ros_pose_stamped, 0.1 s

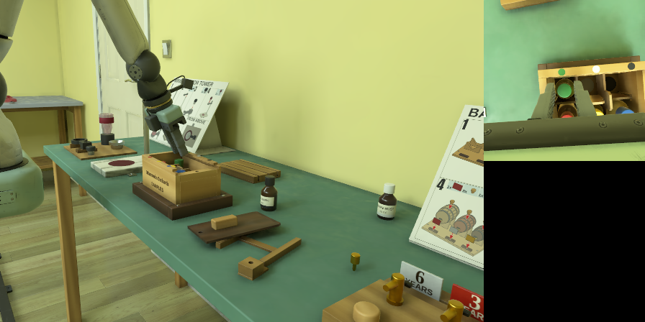R 454 -87 115, 41 0 -91, 0 -100 0, 27. Camera -11 -947 332, 60 77 -24, 79 -61 3
pose: {position: {x: 0.4538, y: -0.0872, z: 0.1153}, orientation: {x: 0.978, y: 0.000, z: 0.208, w: 0.002}}
gripper: {position: 0.0271}

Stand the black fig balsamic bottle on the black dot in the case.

pose: {position: {x: 0.4594, y: -0.0997, z: 0.1418}, orientation: {x: 0.978, y: -0.005, z: 0.208, w: 0.003}}
